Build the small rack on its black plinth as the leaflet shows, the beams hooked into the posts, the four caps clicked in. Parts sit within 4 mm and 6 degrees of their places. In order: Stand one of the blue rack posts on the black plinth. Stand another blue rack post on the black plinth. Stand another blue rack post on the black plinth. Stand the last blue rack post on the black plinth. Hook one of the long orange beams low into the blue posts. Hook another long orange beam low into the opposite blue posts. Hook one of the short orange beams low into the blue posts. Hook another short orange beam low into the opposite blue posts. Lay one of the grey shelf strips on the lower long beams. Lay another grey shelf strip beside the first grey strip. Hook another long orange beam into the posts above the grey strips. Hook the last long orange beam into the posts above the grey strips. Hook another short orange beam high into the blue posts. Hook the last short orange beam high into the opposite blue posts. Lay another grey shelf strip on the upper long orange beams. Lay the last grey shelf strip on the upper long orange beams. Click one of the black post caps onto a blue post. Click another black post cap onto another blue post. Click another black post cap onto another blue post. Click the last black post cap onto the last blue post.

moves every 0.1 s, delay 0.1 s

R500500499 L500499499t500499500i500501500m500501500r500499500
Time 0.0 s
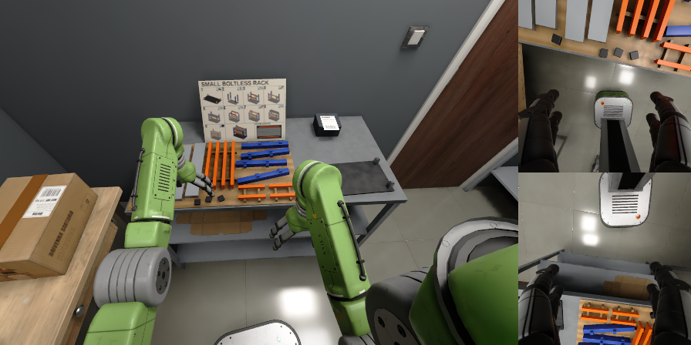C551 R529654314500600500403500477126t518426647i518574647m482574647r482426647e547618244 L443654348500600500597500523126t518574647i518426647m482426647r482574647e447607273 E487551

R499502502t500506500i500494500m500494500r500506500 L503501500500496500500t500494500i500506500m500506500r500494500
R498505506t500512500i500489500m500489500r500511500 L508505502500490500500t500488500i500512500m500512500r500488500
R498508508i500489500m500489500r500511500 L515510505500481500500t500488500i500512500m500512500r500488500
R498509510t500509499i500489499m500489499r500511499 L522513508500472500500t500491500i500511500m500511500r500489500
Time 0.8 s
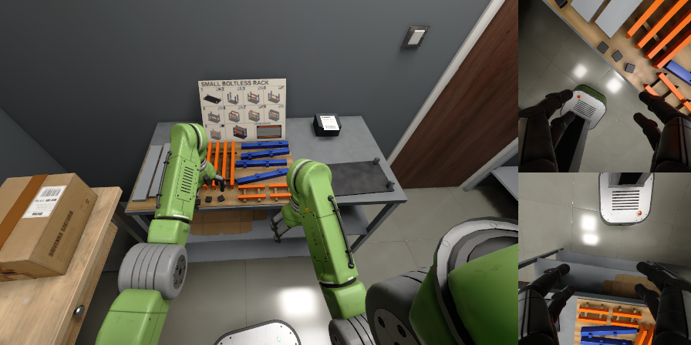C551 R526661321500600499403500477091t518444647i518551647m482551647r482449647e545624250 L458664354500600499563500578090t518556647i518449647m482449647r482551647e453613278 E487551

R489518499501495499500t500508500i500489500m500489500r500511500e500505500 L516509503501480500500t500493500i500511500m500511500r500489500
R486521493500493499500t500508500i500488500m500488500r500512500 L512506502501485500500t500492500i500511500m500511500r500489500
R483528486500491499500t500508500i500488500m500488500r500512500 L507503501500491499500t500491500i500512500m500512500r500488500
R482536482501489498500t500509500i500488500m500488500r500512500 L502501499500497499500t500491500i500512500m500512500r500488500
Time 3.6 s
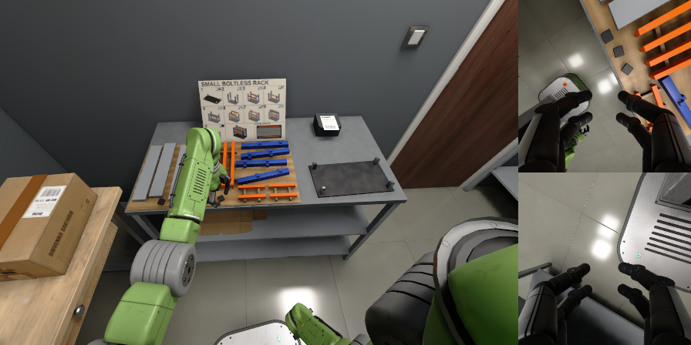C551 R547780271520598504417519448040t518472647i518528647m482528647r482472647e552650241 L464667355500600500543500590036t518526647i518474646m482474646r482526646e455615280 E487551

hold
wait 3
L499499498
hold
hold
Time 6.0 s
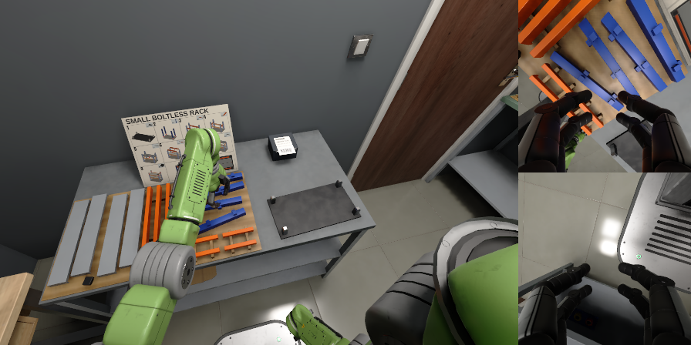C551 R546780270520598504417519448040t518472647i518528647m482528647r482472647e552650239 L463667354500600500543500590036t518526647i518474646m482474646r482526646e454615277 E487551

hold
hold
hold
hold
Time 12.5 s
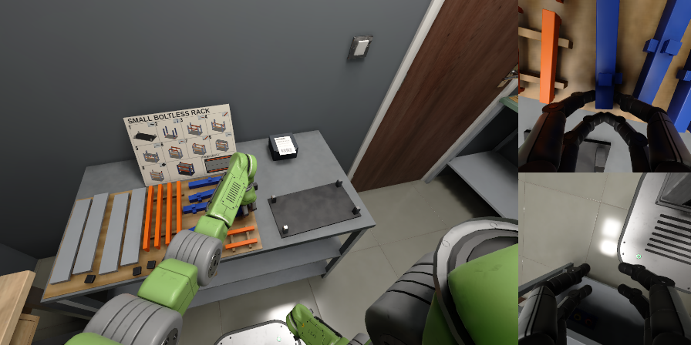C551 R547780271520598504417519448040t518472647i518528647m482528647r482472647e552650240 L487693360500600500457500590017t518516646i518483646m482495646r482505646e466621286 E487551

L492466496
L490463495499500501500
L489463494
L489462494
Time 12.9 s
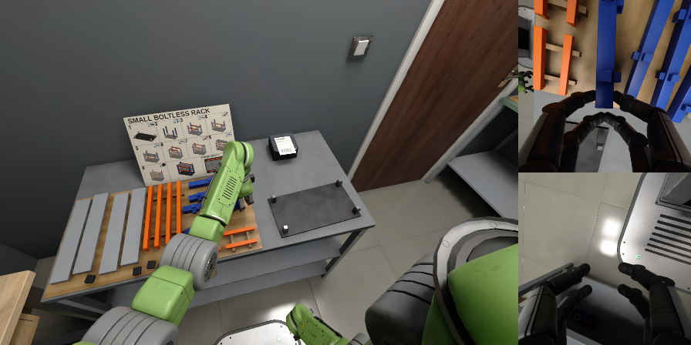C551 R547780271520598504417519448040t518472647i518528647m482528647r482472647e552650241 L484678359499600500456500590017t518516645i518483646m482495646r482505646e464620284 E487551

L488463493499500501500
L487463493499500502500
L487463493
L486464493
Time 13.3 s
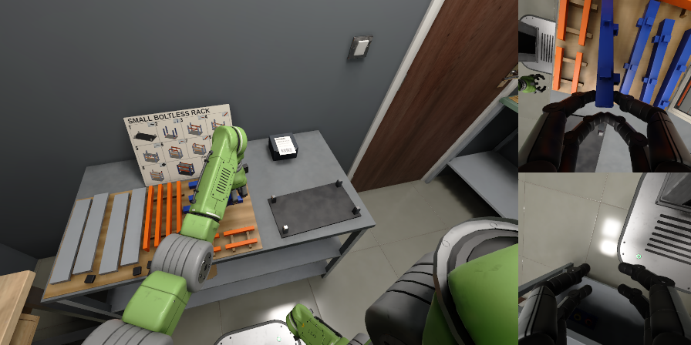C551 R547780271520598504417519448040t518472647i518528647m482528647r482472647e552650241 L478662356498600500456499590015t518515645i518484645m482495646r482505646e462615282 E487551

L485465492498500501500
Re501500500 L485465492e495472498
L486464493e495467497
Re499500501 L488464493499501501500e496464497
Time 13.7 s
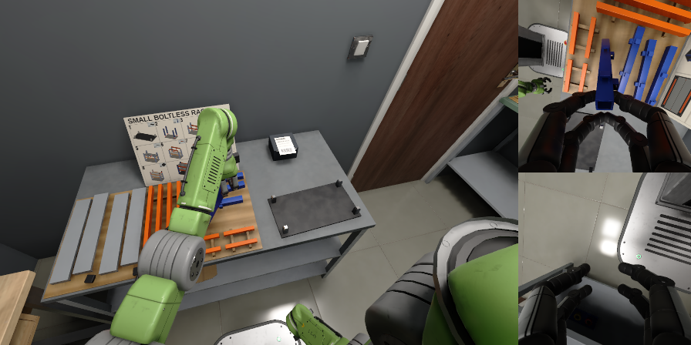C551 R547781271520598504417519448040t518472647i518528647m482528647r482472647e552650241 L472648353498600499456500590014t518515645i518485645m482495646r482505646e459605281 E487551

Re501501497 L492464495e498464498
L501468495499506501500
L512472496499514500500
L525481495499523499500
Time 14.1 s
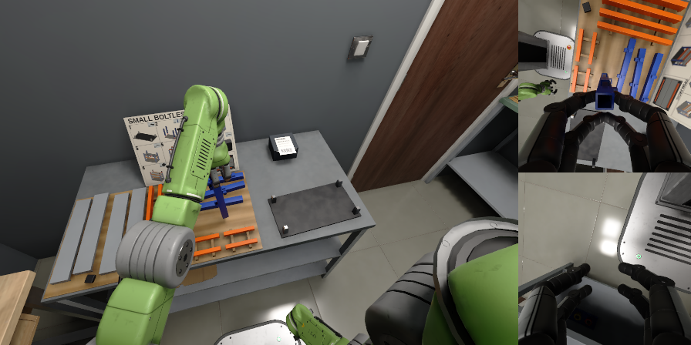C551 R547781271520598504417519448040t518472647i518528647m482528647r482472647e552650241 L471633351497600498463500593013t518514645i518486645m482495646r482505646e459592280 E487551

L537488494498532499500
L545492492498538499500
L548494490499540498500e520494500
L548494488499540497500e520499500
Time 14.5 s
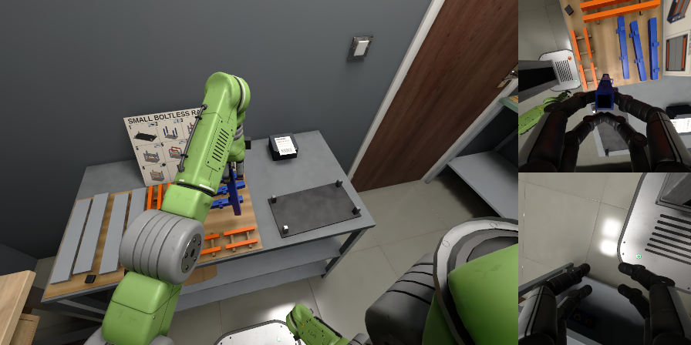C551 R547781271520598504417519448040t518472647i518528647m482528647r482472647e552650240 L487629349498600497512503599012t518514645i518486645m482495646r482505646e467587280 E487551

L546493486499539497500e520498500
L543493484499538497500e519497498
L543494482499538497500e519496497
L540494482499536497500e518497496
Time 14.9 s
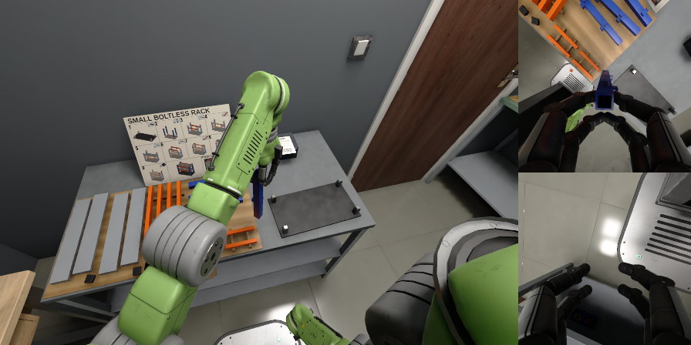C551 R546780271520598504417519448040t518472647i518528647m482528647r482472647e552650240 L507626343500600496565503576014t518515645i518485645m482495646r482505646e476585279 E487551

L535494483500532497500e516497496
L528495485500526498500
L521496488500520498500
L514499491500514498500
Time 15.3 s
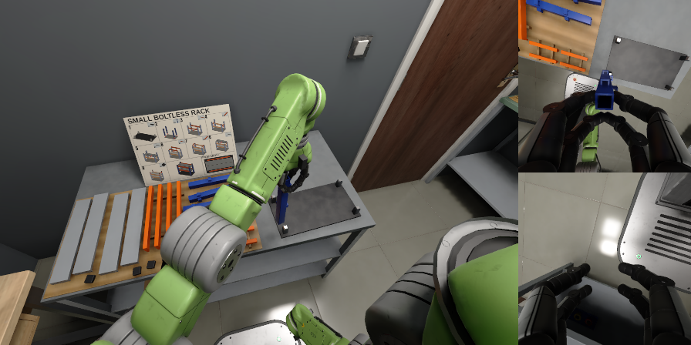C551 R546781271520598504417519448040t518472647i518528647m482528647r482472647e552650240 L522624337500600495592502539016t518515645i518484645m482495646r482505646e481583277 E487551

L509503494500509499500
L505506496500505499500
L501508498
L499508498
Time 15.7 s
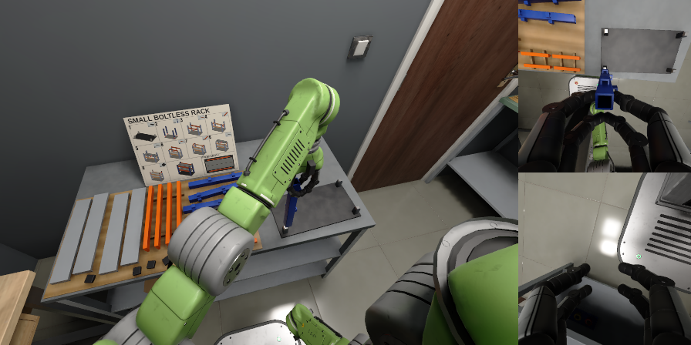C551 R546781271520598504417519448040t518472647i518528647m482528647r482472647e552650240 L526627335501600495596500528017t518516645i518483646m482495646r482505646e483585277 E487551

L499508498
L499507498
L499507499
L499505499
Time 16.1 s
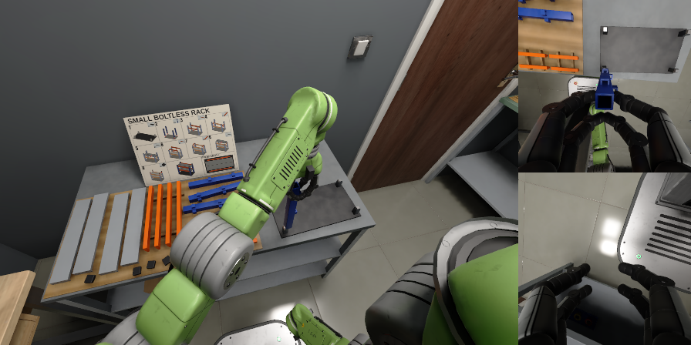C551 R546781271520598504417519448040t518472647i518528647m482528647r482472647e552650240 L526630335502600495596500528017t518516645i518483646m482495646r482505646e483588277 E487551

hold
hold
hold
hold
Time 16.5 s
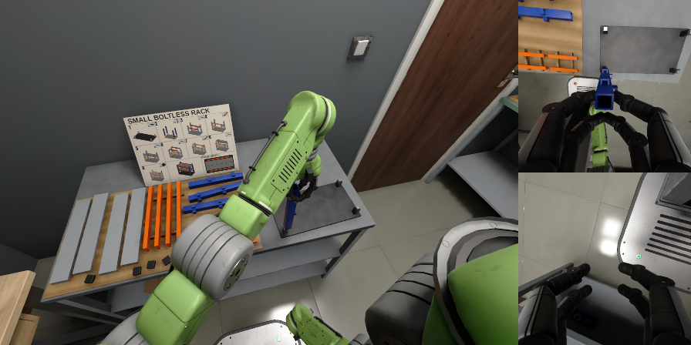C551 R546781271520598504417519448040t518472647i518528647m482528647r482472647e552650240 L526632335501600494596500528017t518516645i518483646m482495646r482505646e482589277 E487551

hold
hold
hold
L499500498
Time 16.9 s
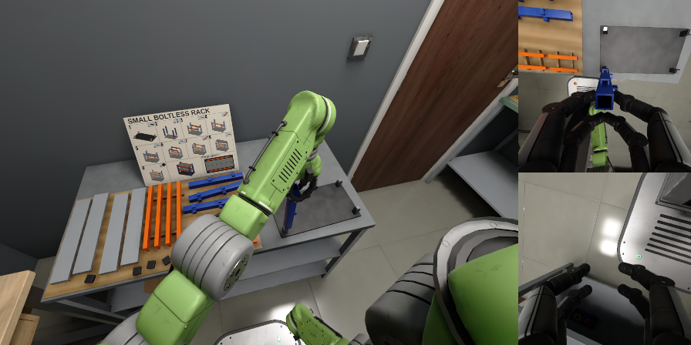C551 R546781271520598504417519448040t518472647i518528647m482528647r482472647e552650240 L526632335502600495596500528017t518516645i518483646m482495646r482505646e482589277 E487551

L499501498501500501500
L499502498
L499502498501500501500
L499503498
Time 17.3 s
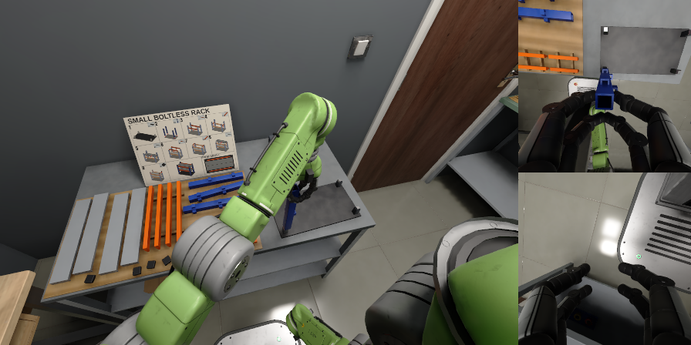C551 R546781271520598504417519448040t518472647i518528647m482528647r482472647e552650240 L526633335500600495596501528017t518516645i518483646m482495646r482505646e483590276 E487551

L499504498
L499505498e500508500
L499505498
L499505499
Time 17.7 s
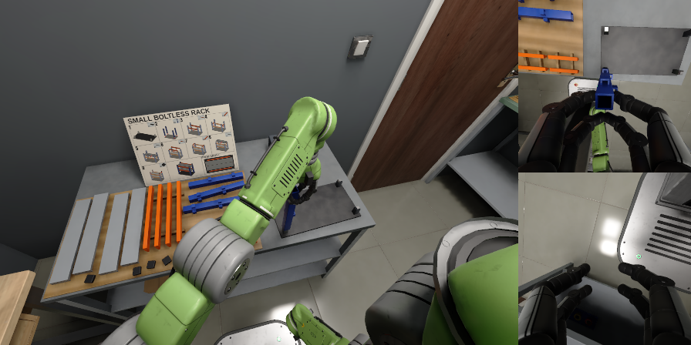C551 R546780271520598504417519448040t518472647i518528647m482528647r482472647e552650240 L526635334500600495596501528017t518516645i518483646m482495646r482505646e483592276 E487551

L499504499
hold
hold
hold
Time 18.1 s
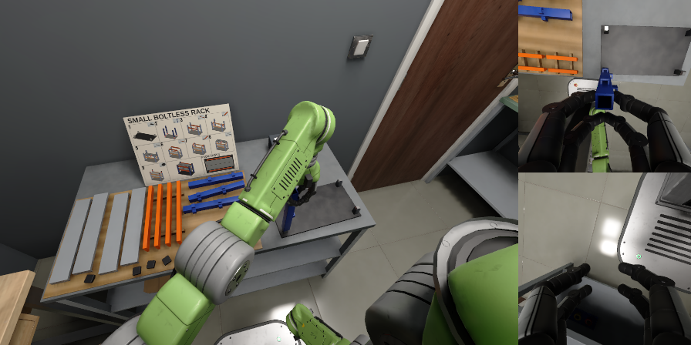C551 R546780271520598504417519448040t518472647i518528647m482528647r482472647e552650240 L526637334500600496596501528017t518516645i518483646m482495646r482505646e483593276 E487551

L499506498
L499512498
L499514499
L499512499
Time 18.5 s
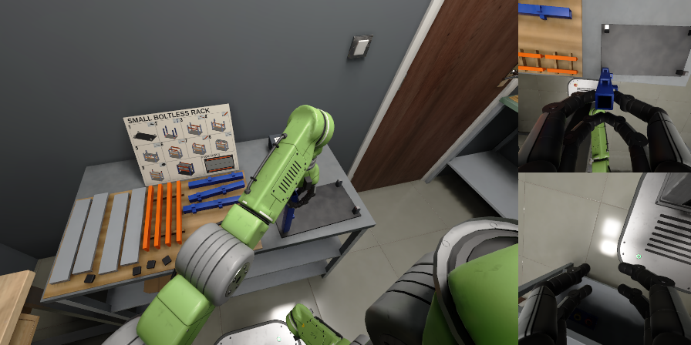C551 R546780271520598504417519448040t518472647i518528647m482528647r482472647e552650240 L526640334500600495596501528017t518516645i518483646m482495646r482505646e482596276 E487551

L499510499
L499507499
L499503498
hold
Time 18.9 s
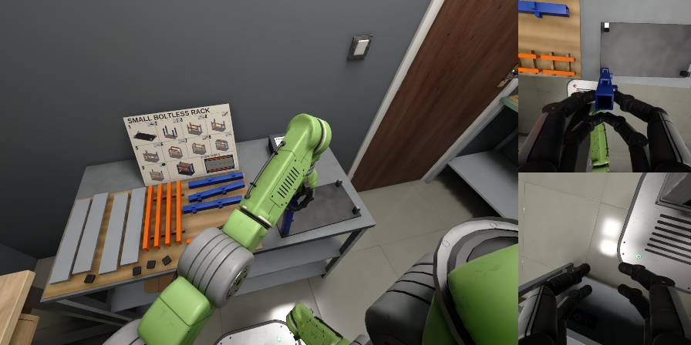C551 R546780271520598504417519448040t518472647i518528647m482528647r482472647e552650240 L526644334500600496596501528017t518516645i518483646m482495646r482505646e482599275 E487551

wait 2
L499501499t500483493i500526488m500527484r500473484
Lt500494498i500509497m500510496r500490496
Lt500501500i500500501m500499500r500501500
Lt500501500i500499500m500499500r500501500
Lt500502500i500499500m500499500r500501500
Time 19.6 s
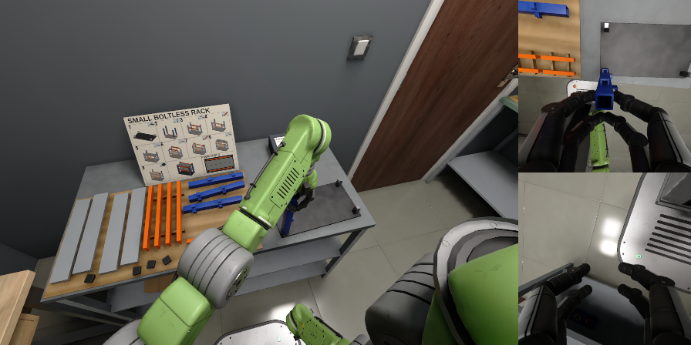C551 R546780271520598504417519448040t518472647i518528647m482528647r482472647e552650240 L526644335500600496596501528020t518518646i518481646m482494647r482506647e482599276 E487551

Lt500502499i500498499m500498499r500502499
Lt500506500i500495500m500494499r500506499
Lt500510500i500490500m500485499r500515499
Lt500508501i500492501m500484500r500516500
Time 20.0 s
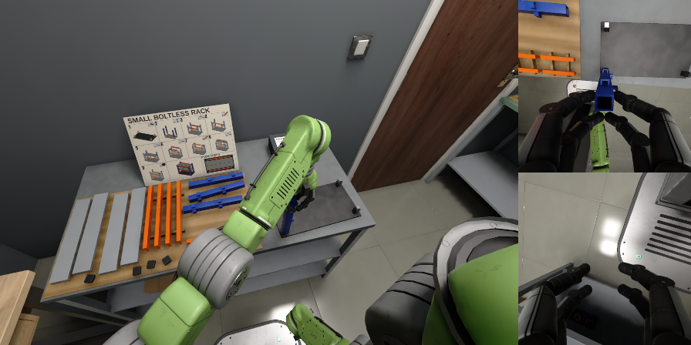C551 R546780271520598504417519448040t518472647i518528647m482528647r482472647e552650240 L526645334500600496596501528028t518522645i518478646m482490646r482510646e482599275 E487551

Lt500504501i500496500m500487500r500513500
L500498499t500499500i500501500
L500492499t500497500i500503500
L499484499
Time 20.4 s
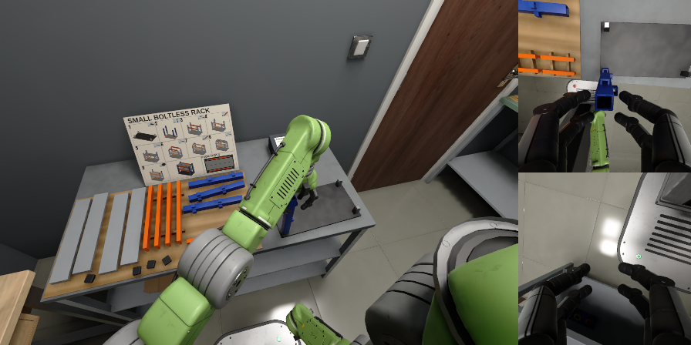C551 R546780271520598504417519448040t518472647i518528647m482528647r482472647e552650240 L526644334500600496596501528038t518527646i518473646m482476646r482524646e482598276 E487551

L497475499
L493471500500498500500i500502500m500502500r500498500
L480479505499494500500t500499500i500503499m500503499r500497499
L465492509498490501500t500491498i500514496m500515496r500485496
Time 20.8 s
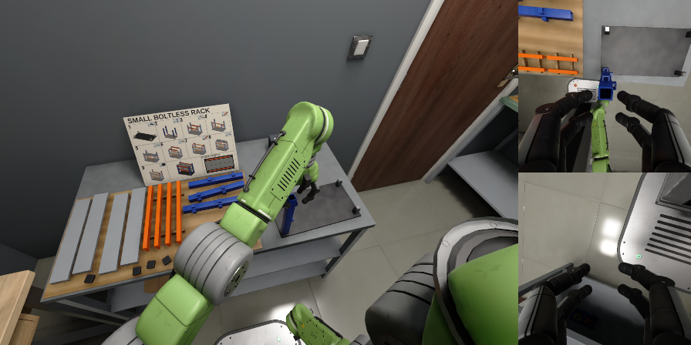C551 R546780271520598504417519448040t518472647i518528647m482528647r482472647e552650240 L524634335500600496595501530034t518525646i518475646m482476646r482524646e480591276 E487551

L450504513497485502500t500497500i500502500m500502500r500498500
L441510515497482502500t500492498i500511497m500511497r500489497
L440515514497482501500t500502501i500495502m500494502r500506502
L441517512497482501500t500502501
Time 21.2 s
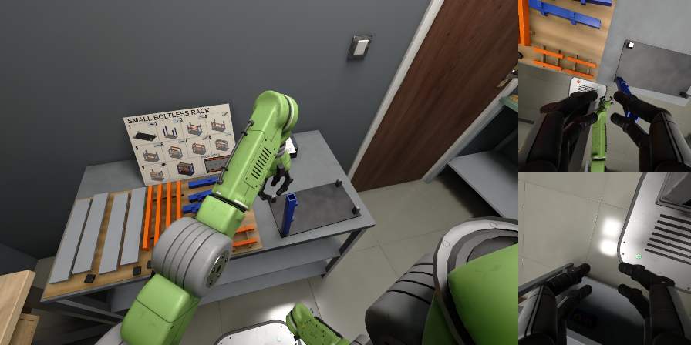C551 R546780271520598504417519448040t518472647i518528647m482528647r482472647e552650240 L502636341500600492586504551019t518518645i518484644m482484644r482516644e470593278 E487551

L443520510497481502500
L446523508497482502500i500497501
L452524507497484502500
L459522506497486502500e483508505
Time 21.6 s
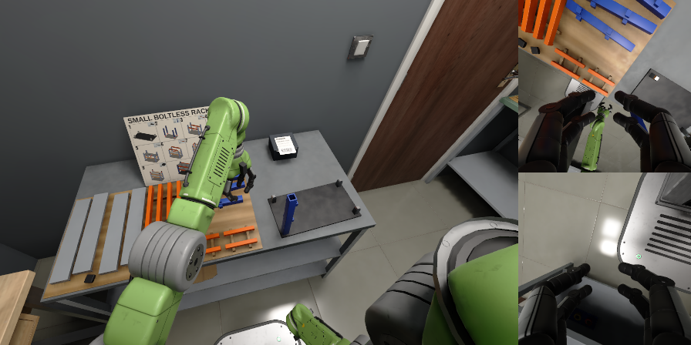C551 R547780271520598504417519448040t518472647i518528647m482528647r482472647e553650240 L478646346502599487568508572027t518521646i518478646m482478646r482522646e459599280 E487551

L467519505498489501500e486505504
L474516503499492501500
L481512502499494501500
L487507501500495501500
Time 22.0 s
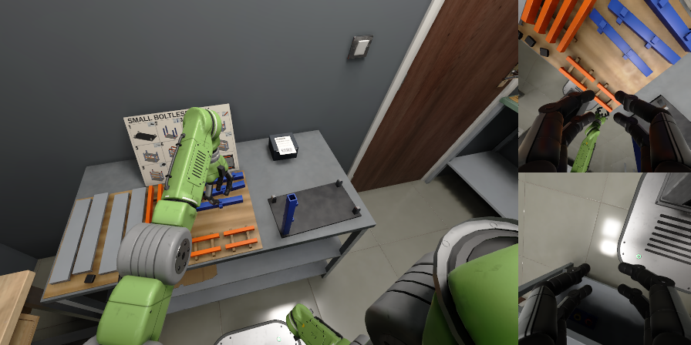C551 R547780271520598504417519448040t518472647i518528647m482528647r482472647e553650240 L464654348503599484556512582027t518521646i518478646m482478646r482522646e455601282 E487551

L494503500
hold
hold
hold
hold
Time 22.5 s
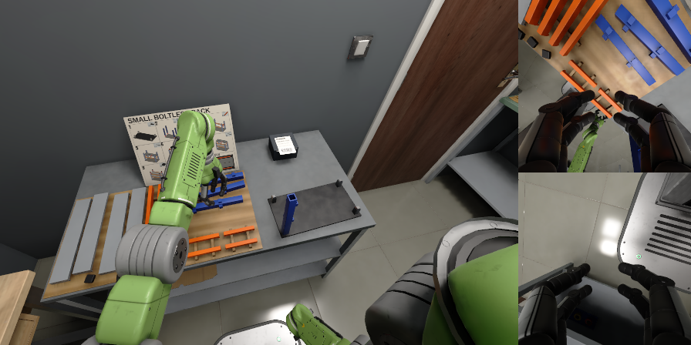C551 R547780271520598504417519448040t518472647i518528647m482528647r482472647e553650240 L462656348503599484553512584027t518521646i518478646m482478646r482522646e454602282 E487551

B501497498
B505489493
B509479487
B514468480
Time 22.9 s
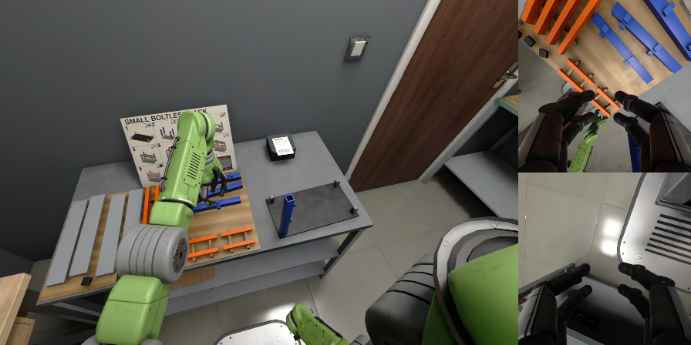C550 R548780272521598504417520448040t518472647i518528647m482528647r482472647e555650242 L463656349503599484554512584027t518521646i518478646m482478646r482522646e456603284 E487551

B518458474
B520450470
B522445467
L500499498 B523443465
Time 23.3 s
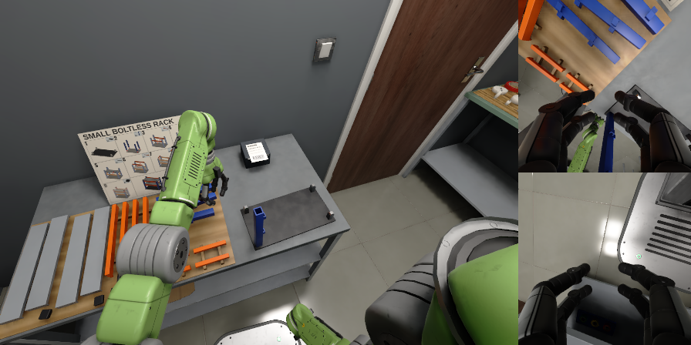C551 R547780271520598504417519448040t518472647i518528647m482528647r482472647e553650240 L462656348503599484554512584027t518521646i518478646m482478646r482522646e454602282 E487551

B523443465
B521446466
B520451469
B517458473
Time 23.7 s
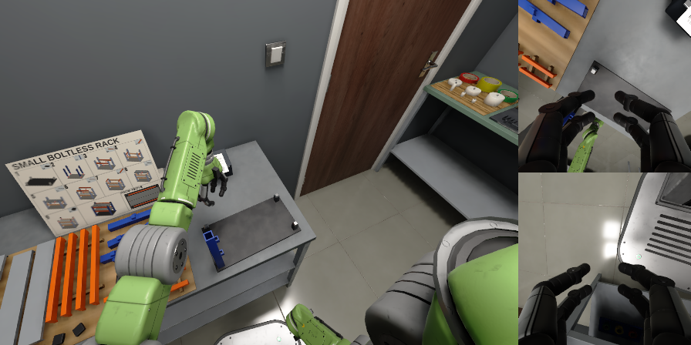C551 R546780270520598504417519448040t518472647i518528647m482528647r482472647e552650239 L461656348502599484553513584027t518521646i518478646m482478646r482522646e453602281 E487551

B514466479
L497499498500500499500 B510477486
B505488493
hold
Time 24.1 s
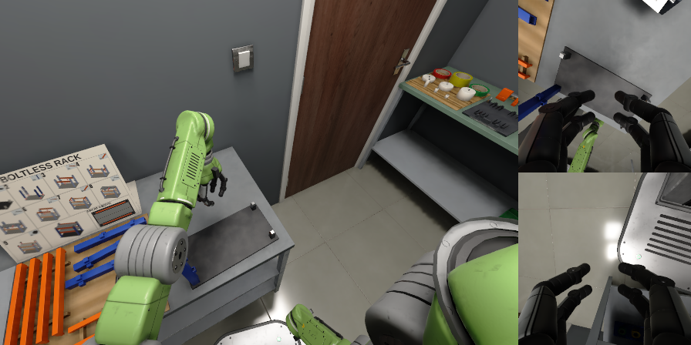C551 R545780270520598503417519448040t518472647i518528647m482528647r482472647e551650238 L460656347502599483554513583027t518521646i518478646m482478646r482522646e451602280 E487551

L496499496
hold
hold
hold
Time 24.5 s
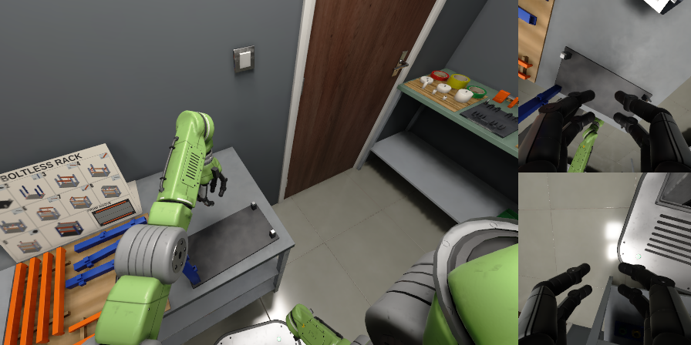C551 R547780272520598504417520448040t518472647i518528647m482528647r482472647e554650241 L462656349503599484554512584027t518521646i518478646m482478646r482522646e455602283 E487551

hold
hold
hold
hold
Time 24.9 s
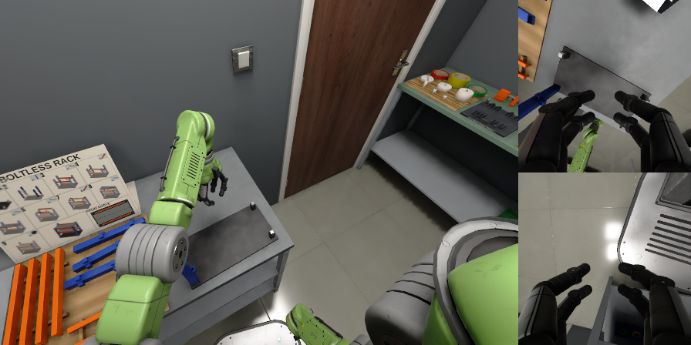C551 R546780271520598504417519448040t518472647i518528647m482528647r482472647e552650240 L462656348503599483554512583027t518521646i518478646m482478646r482522646e453602282 E487551

hold
E510501
E535505
E567509
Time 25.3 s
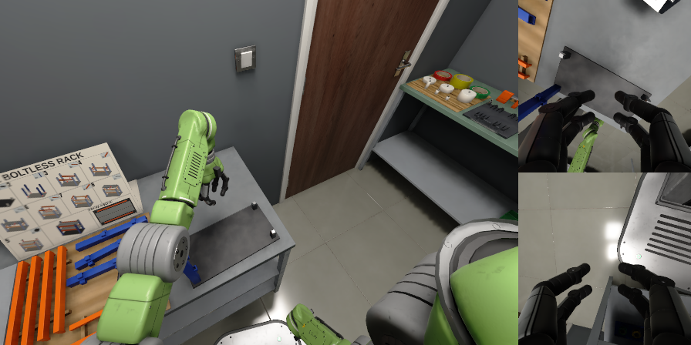C551 R549780269520598503414519452040t518472647i518528647m482528647r482472647e553650238 L467656350502599483557512581027t518521646i518478646m482478646r482522646e456602284 E489551

E594513
E605514
E594512
E565508
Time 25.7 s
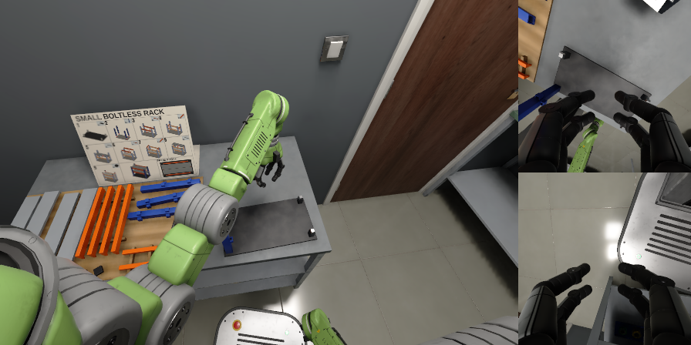C554 R561779247520598494402519490040t518472647i518528647m482528647r482472647e553649216 L519654354495599484585512551027t518521646i518478646m482478646r482522646e482601298 E513554

hold
hold
hold
hold
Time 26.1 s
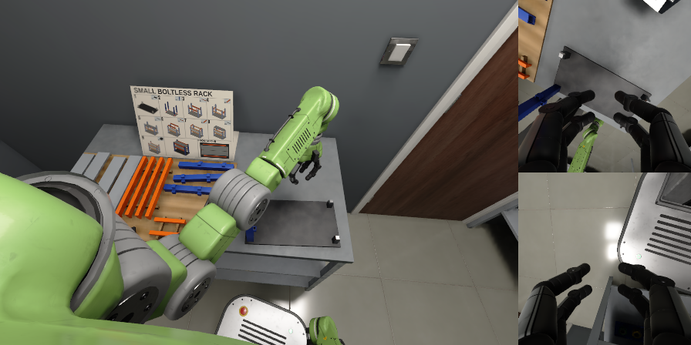C555 R563779240519598492402519502040t518472647i518528647m482528647r482472647e551648210 L534654351493599485590512541027t518521646i518478646m482478646r482522646e491601300 E520555

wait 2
L494502505500497500500
L488505512501493501500
L481508520501488501500
L475511526501484501500
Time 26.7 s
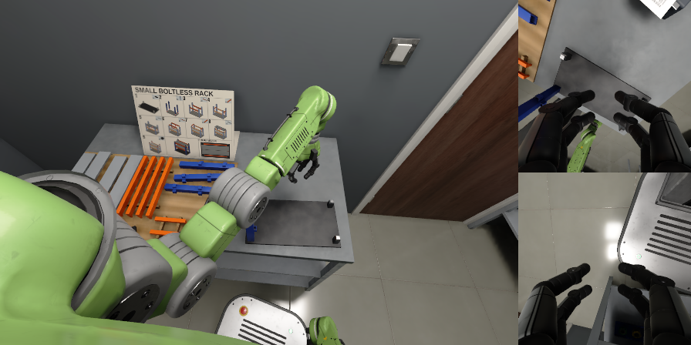C555 R563779240519598492402519502040t518472647i518528647m482528647r482472647e551648211 L530656355494599485587513547027t518521646i518478646m482478646r482522646e489602303 E520555

L467514532502481501500
L460516536503478502500
L456517536503477502500
L454517535502476502500
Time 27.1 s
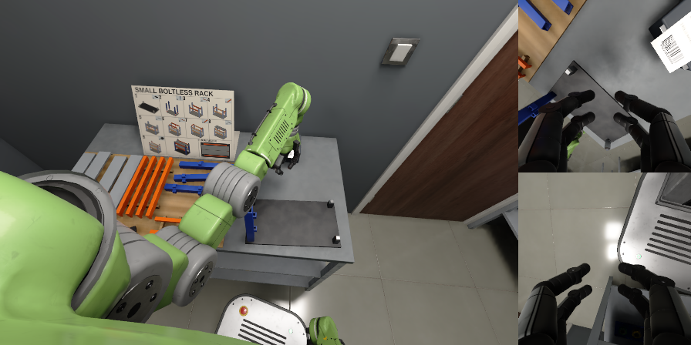C555 R563779240519598492402519502040t518472647i518528647m482528647r482472647e551648210 L516662369496599485569514572027t518522646i518478646m482478646r482522646e483606310 E520555

L452517533502476502500
L452517530503477502500
L451516527503477502500
L452515524502478502500
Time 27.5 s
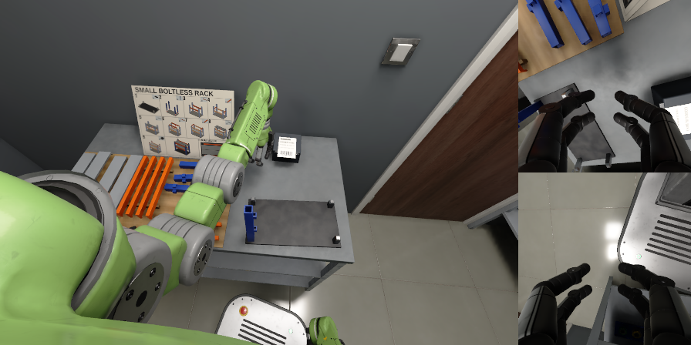C555 R563778240519598492402519502040t518472647i518528647m482528647r482472647e551648210 L495670383498599486539514591027t518522646i518478646m482478646r482522646e474609318 E520555

L456513520502481502500
L462511515502484502500
L471512510502488502500
L480513506501492501500
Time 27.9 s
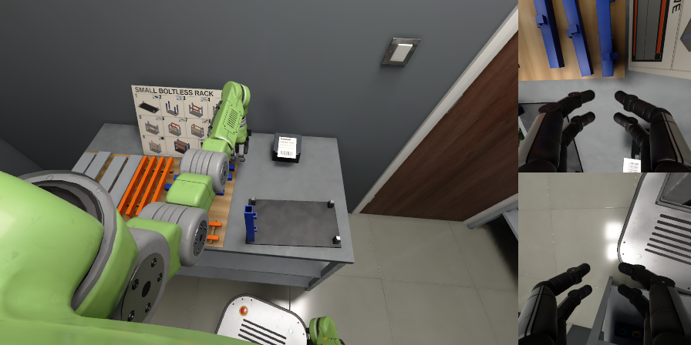C555 R563778240519598492402519502040t518472647i518528647m482528647r482472647e551648210 L477676391499599487512513598027t518522646i518478646m482478646r482522646e467609323 E520555

L490513502501496501500
L498510499
L501506497
hold
